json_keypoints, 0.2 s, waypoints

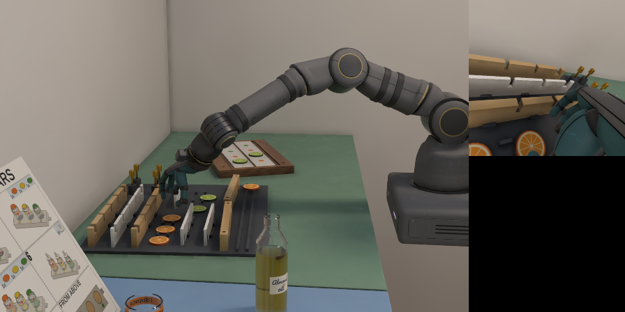R 677 132 890, 20 18 -96, 69 -72 1, 35, tips 13 7 93, 12 72 94, 5 36 62. Base. Camera 345 1515 1370, 13 -96 -25, -99 -13 -1
{"arm": {"points": [652.8, 111.2, 1005.8, 657.7, 151.9, 889.7, 695.5, 112.6, 890.4], "thumb": [13.1, 7.0, 93.0], "index": [12.2, 72.1, 94.2], "middle": [5.2, 36.2, 62.0]}, "base": [0.0, 0.0, 0.000]}

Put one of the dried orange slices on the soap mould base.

{"arm": {"points": [652.3, 112.7, 993.7, 658.6, 154.3, 878.1, 696.1, 115.2, 878.7], "thumb": [13.0, 7.0, 92.9], "index": [13.0, 71.9, 93.4], "middle": [5.2, 36.3, 62.1]}, "base": [0.1, 0.8, 0.001]}
